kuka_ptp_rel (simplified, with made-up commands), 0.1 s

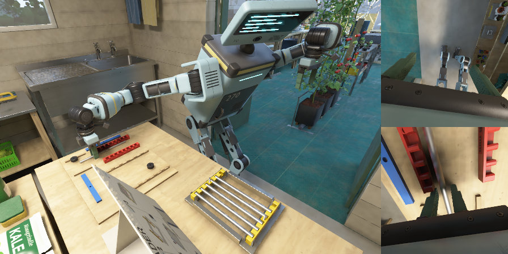R joints -43 33 85 82 75 -92 -164, -81 -748 22, -1 0 -100, 99 16 -1, 26. L joints 148 46 -87 127 -59 97 -97, 352 175 275, 0 0 -100, 0 -100 0, 110. Torso joints 376. Base. Camera 782 -807 597, -70 50 -51, 59 81 -2

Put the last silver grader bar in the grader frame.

R: GRIP(1.2)
